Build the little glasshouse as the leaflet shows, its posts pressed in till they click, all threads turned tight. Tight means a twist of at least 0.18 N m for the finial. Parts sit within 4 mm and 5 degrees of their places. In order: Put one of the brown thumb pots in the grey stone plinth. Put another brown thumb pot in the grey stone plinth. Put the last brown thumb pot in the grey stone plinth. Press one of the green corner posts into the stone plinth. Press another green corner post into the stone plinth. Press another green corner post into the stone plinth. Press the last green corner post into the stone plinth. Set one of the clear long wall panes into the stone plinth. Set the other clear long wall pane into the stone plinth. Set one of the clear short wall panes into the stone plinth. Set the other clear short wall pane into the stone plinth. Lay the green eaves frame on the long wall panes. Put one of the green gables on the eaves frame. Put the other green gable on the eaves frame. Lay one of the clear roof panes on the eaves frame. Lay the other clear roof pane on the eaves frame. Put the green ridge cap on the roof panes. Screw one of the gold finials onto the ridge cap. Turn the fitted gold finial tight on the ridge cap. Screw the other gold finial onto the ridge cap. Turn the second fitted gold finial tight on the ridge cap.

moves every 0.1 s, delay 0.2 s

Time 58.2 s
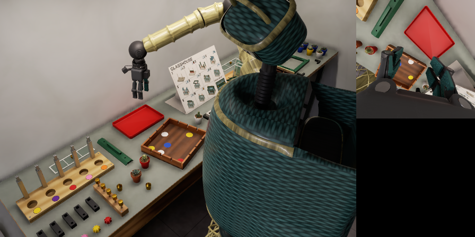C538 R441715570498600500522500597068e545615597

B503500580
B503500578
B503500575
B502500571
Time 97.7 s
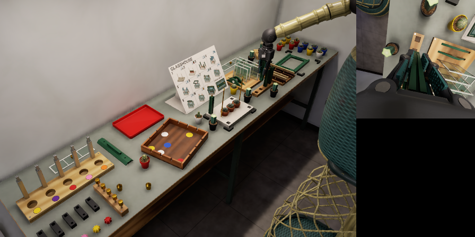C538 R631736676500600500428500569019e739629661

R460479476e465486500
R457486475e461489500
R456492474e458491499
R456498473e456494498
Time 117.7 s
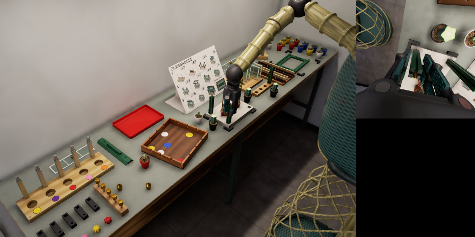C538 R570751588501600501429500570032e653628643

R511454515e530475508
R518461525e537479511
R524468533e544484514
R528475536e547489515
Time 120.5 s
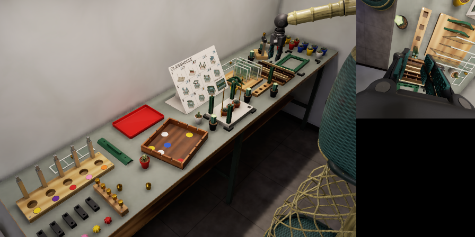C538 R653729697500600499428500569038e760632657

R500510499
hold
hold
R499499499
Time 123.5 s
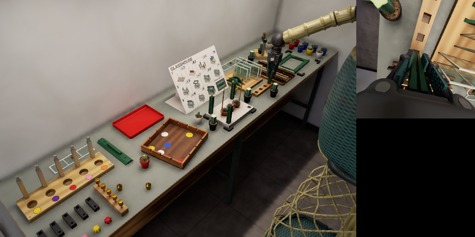C538 R654755698500600500428499569019e753640660

hold
hold
R499490498
R498479496
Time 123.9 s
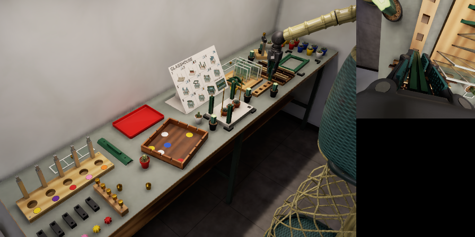C538 R653754698500600500428500569019e753639660

R495468492
R492461486e507488496
R486461478e503488497
R480465470e496488499
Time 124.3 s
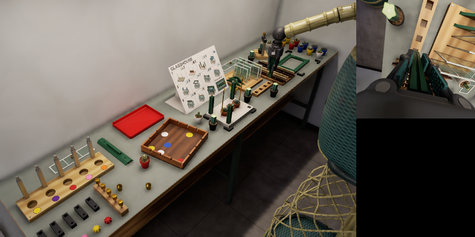C538 R652743696499600501428499569019e755636659

R476472465e490486500
R474478461e486486501
R473485458e482488502
R472489458e479487502
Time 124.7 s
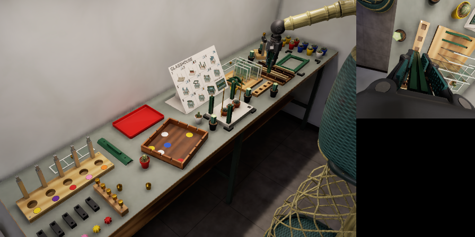C538 R642729680500600501428499569019e753629658

R472493458e475490503
R472496457e473490503
R472499456e470491503
R472500456e467491502
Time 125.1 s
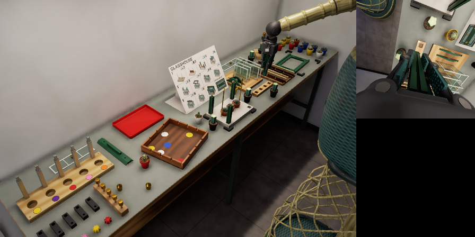C538 R630726662500600501428499569019e742624659

R472503457e465493502
R472507457
R473512459
R475518461e459500500
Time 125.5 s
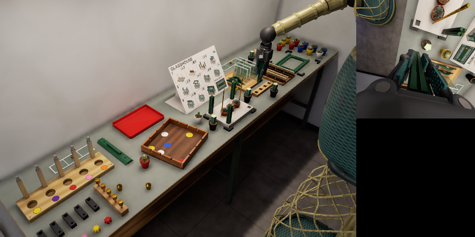C538 R618727643500600501428499569019e726620660

R479527466e462509501
R482533472e464513501
R488535483e473515502
R494532492e482516502
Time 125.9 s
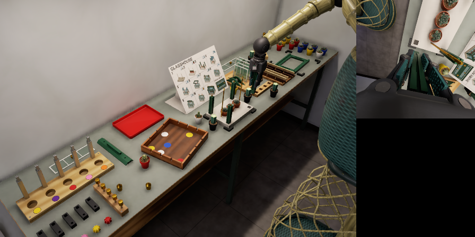C538 R608739628500600501428500569019e708623660

R499526497500501501500e490514502
R501518499e494510501
R501509500
R500503500
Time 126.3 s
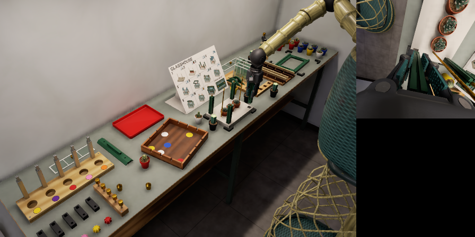C538 R606749625500600500428499570019e702627661

hold
hold
R500506500
R500513500501499500500
R500517500
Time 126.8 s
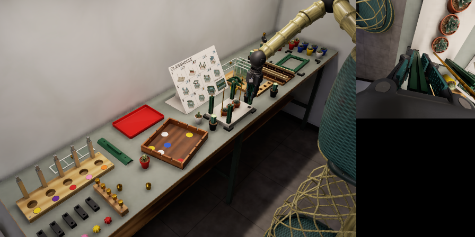C538 R606751625499600501428499570019e702629661

R500517499e493512501
R501516499
R500513500
R500508500
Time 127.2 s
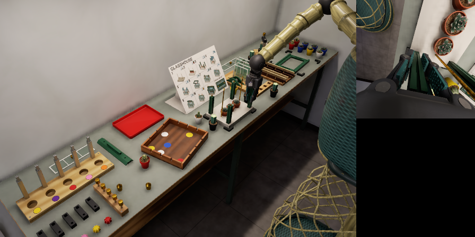C538 R606759625500600501428499569019e699633661

hold
hold
hold
R500505499
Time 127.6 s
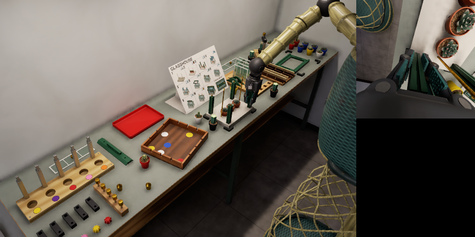C538 R606762626499600501428499569019e698634661

R500511499
R500514500
R500518500
R501518500
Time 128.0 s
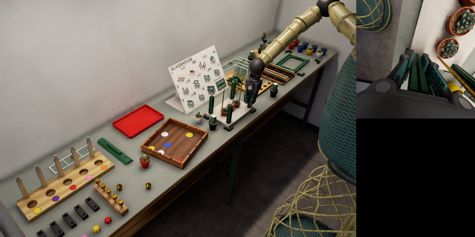C538 R606763625499600502428498569019e697634661

hold
hold
R501512500e499510501
R500506500e501507501
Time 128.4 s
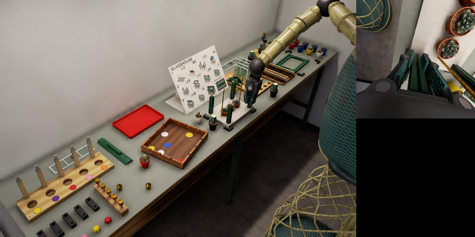C538 R606763625499600502428498569019e697634661

R500500500
R500495500
hold
R500494499
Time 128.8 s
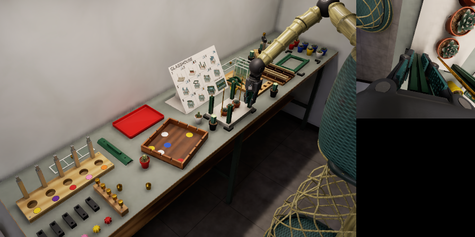C538 R607763625499600501428498569019e698635661

hold
hold
R500495499500500499512
hold
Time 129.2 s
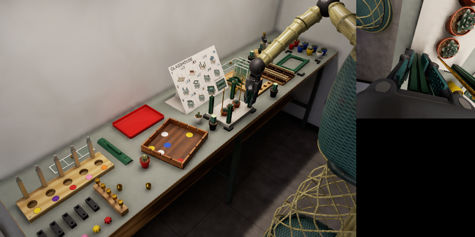C538 R607763626499600501428499569019e698635661

hold
R500501500
hold
hold
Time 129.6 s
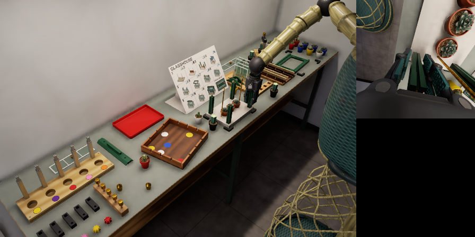C538 R607761625500600501428499569032e698634661

hold
hold
R500490499
R500479500e510489500
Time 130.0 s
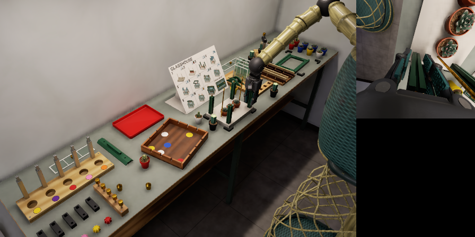C538 R606761626500600501428499569032e698634661

R500466500e514483499
R500456499500500500518e517478498
R499449500500501500500e519475497
R500448502500502500500e518473495
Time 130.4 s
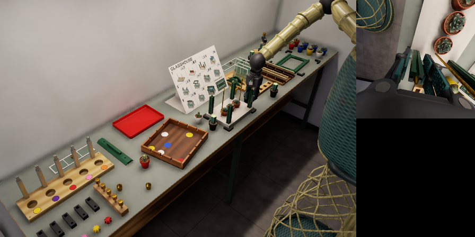C538 R607753626500600501428499569032e701630661

R500448507500505500500e519475495
R501449512500509499500e520478495
R502452519500513499500e520482495
R502456525500515500500e522483495
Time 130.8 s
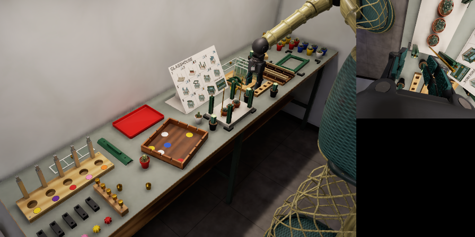C538 R607727628499600501432498573050e712616658

R503461533500517500500e521487496
R504467538500518499500e518491497
R504475542500518499500e515495498
R504481543500518500500e513498499
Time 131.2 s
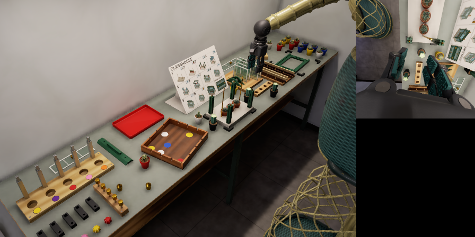C538 R608709640500600501452499588050e722610657

R504486543500518500500e511500500
R505489543500518500500e508501500
R505493542500518500500e505501500
R504496542501518500500e502501500
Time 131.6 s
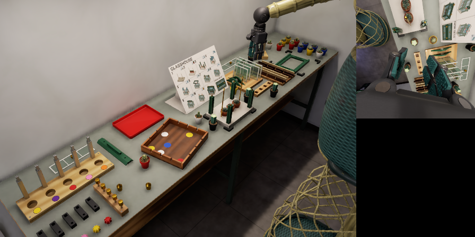C538 R610701659500600500477500597050e727610657

R504499542501518500500e500503501
R504500542500518500500e498505502
R505502542500519500500e497504502
R505504543501519500500e495505502
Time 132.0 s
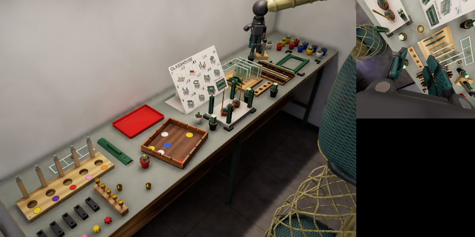C538 R612700678500600500505500600050e727612657

R505507543501518500500e492507503
R504511543501518500500e490508503
R504517544501518500500e488511504
R504523543501518500500e486515505
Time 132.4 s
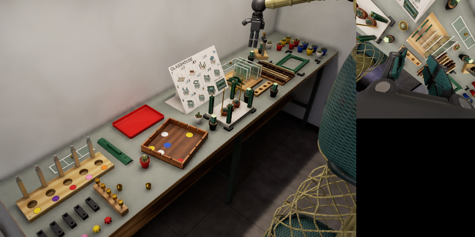C538 R615701695500600499530501595050e725614658

R504531539501517500500e485519506
R504538534501516500500
R503544526501514500500
R501547518501512500500
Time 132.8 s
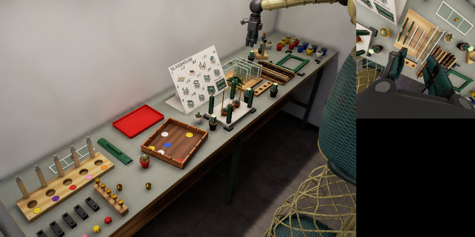C538 R616711714500600499554500584050e719620660

R500544509501508500500e489522504
R500538503501504500500e493521504
R500529500
R500520499
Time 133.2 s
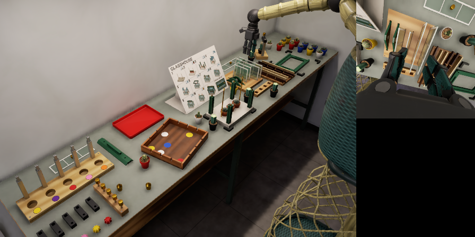C538 R617733723500600500569500572050e711632663

R500510499
hold
hold
hold
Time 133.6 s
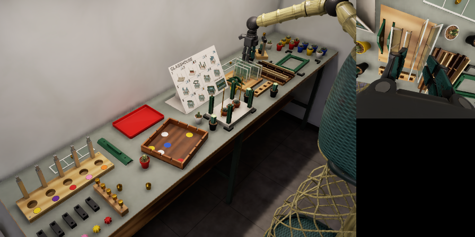C538 R618740724500600500570500572050e710635663

R500508499500500500470
R501517499
R501525499
R501528500
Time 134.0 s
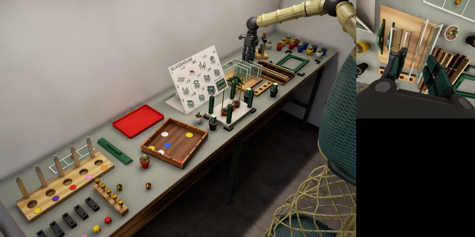C538 R618741724500600500570500572050e710635663

R500524500
R500517499e500512501
R499508499e500508501
hold
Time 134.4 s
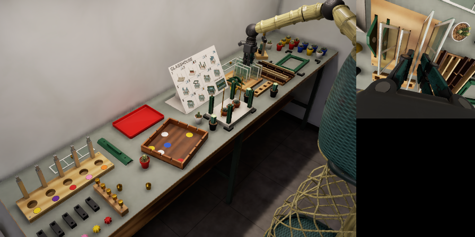C538 R618753724500600500570500572020e707640663

hold
R500498499500500500480
R500499499
hold
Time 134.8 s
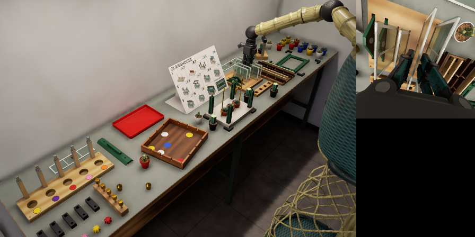C538 R618755724500600500569500572020e707642664

hold
R500498499
R500493499
R500487500
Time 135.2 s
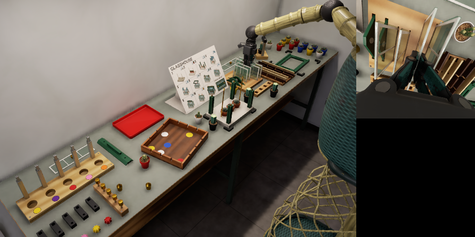C538 R618755724500600500569500572002e707642664

R500480499
R500477499
R499479499
R499486499
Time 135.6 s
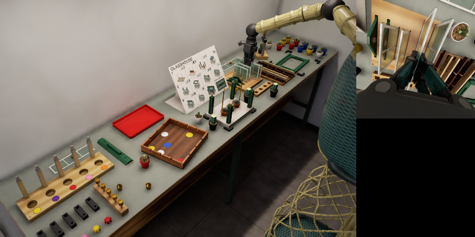C538 R618749724500600500570500572002e709638663

R499492500
hold
R500499499
hold
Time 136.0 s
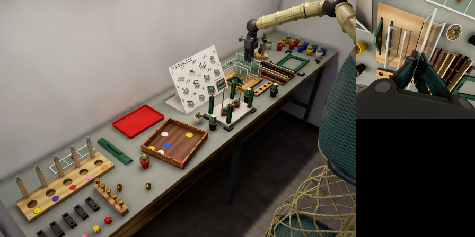C538 R618744724500600500570500572002e709636663

hold
hold
R500489499e505498500
R500477499
R499464498
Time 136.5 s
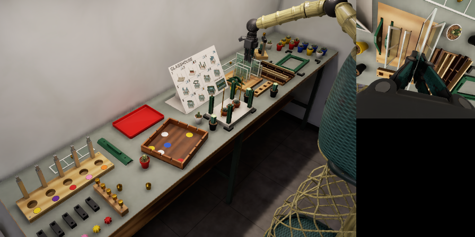C538 R618742724500600500569500572002e710635663

R497455494500499500500
R491453484500496500500e508478496
R485457474500493500500e506478495
R481466465499489500500e501480495
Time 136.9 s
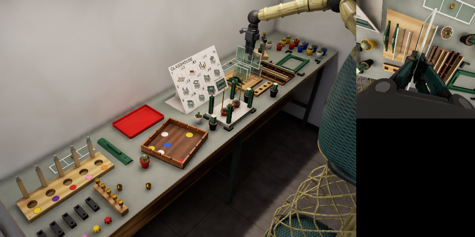C538 R616725721500600500568500574002e714626661

R477473460499484500500e498485496
R477481459500482499500e495488496
R478486461500481500500e493490497
R479490463499481500500e492492497
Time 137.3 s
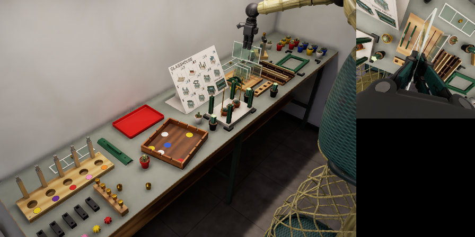C538 R607713705500600500550500587002e713619659

R480492464499482500500e490495498
R481495465500482500500e490496498
R481496467500481500500e490496498
R482497467499481500500e489497498
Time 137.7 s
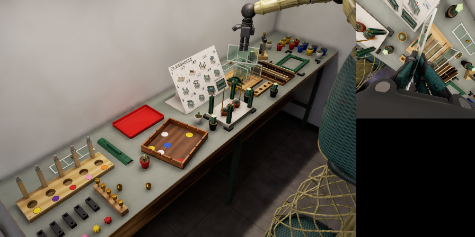C538 R600710691500600500527500596002e711616659

R482498467499481500500e488498498
R482498468500482500500e487499498
R482498468500482500500
R482499468500481500500
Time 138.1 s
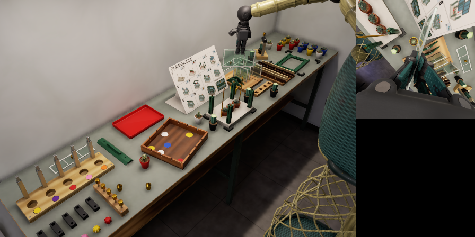C538 R591709675500600500495500600002e704615657

R482499467500481500500
R481499466500482500500e484500497
R480499465499482500500e483502497
R480499464499481500500e481500496
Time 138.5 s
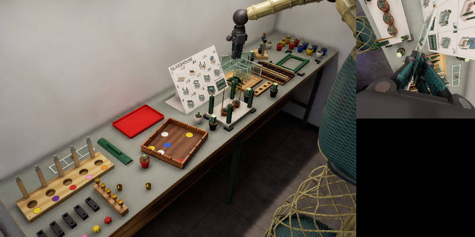C538 R583708660501600500467500594002e697614656

R479499462500481500500e479499495
R477500459500482500500e476499493
R476501456500483500500e473500492
R477502460500485501500e474500492
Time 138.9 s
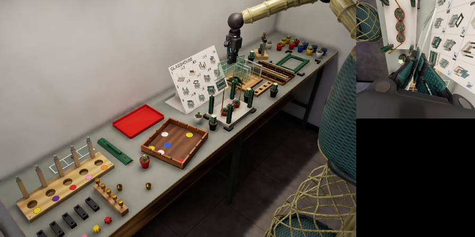C538 R573709644501600500442501581002e687613653

R481506467500489501500e477501493
R489511479499494500500e484505496
R496515490e491507499
R499510498e497506501
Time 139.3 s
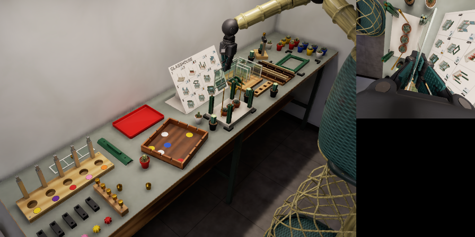C538 R565710630501600501429500570002e678613651

R500503500
hold
hold
R500505500501499500500
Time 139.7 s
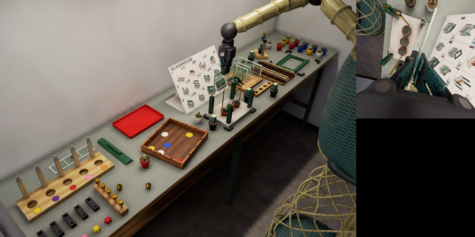C538 R565714629501600500428501570002e676616651

R501512501
R501514501501500501500
R500511500
R500506499
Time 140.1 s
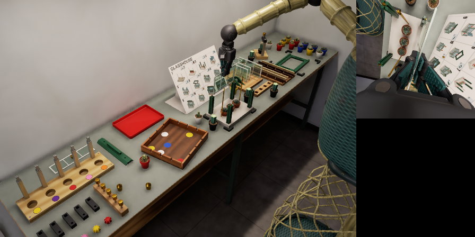C538 R565718629500600501428500569002e675617651

hold
hold
hold
R500509500e497507501
R500521500e495513502
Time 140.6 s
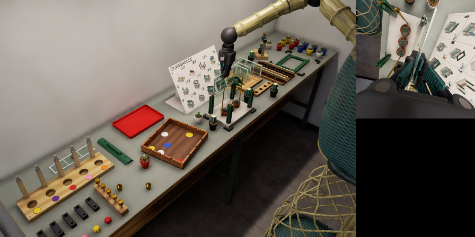C538 R565720629500600501428499569002e675617651

R500533500e492517502
R500538500e490519502
R500541499e490521502
R500539499e490521501
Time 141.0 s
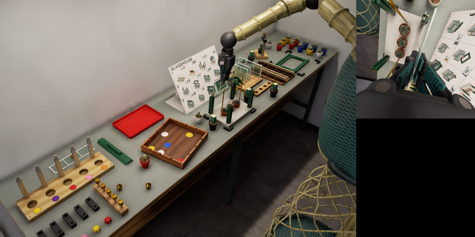C538 R565731629500600501428500569002e672624652

R500531500e491517500
R500521500e494512500
R500511499e497506500
R501507499500500500511e498504500
